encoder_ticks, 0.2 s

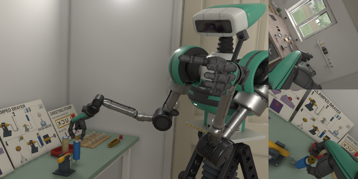R joints 3 19 33 94 3 -72 20, 398 -576 148, 0 0 -100, 64 -77 0, 32, tips 15 23 124, 24 70 125, 7 70 125, -10 41 64, -22 40 56. L joints 30 -11 28 136 -10 -64 84, 475 420 608, 98 -9 15, -11 -98 14, 96, tips 15 12 123, 21 -106 124, 4 -106 125, -13 -107 122, -28 -104 102. Torso joints 437. Base. Camera 945 1005 658, -47 -87 -15, -88 47 5
2080,2270,2427,3122,2085,1227,2272,32,15,23,124,24,70,125,7,70,125,-10,41,64,-22,40,56,2387,1925,2361,3598,1929,1325,3001,96,15,12,123,21,-106,124,4,-106,125,-13,-107,122,-28,-104,102,437,0,0,2048

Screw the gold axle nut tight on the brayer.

2016,2366,2450,3075,2410,1293,1941,32,15,23,124,24,71,125,7,70,125,-10,41,64,-22,40,58,2387,1925,2361,3597,1927,1325,3001,96,15,12,123,21,-106,124,4,-106,125,-13,-107,122,-28,-104,102,437,0,0,2048
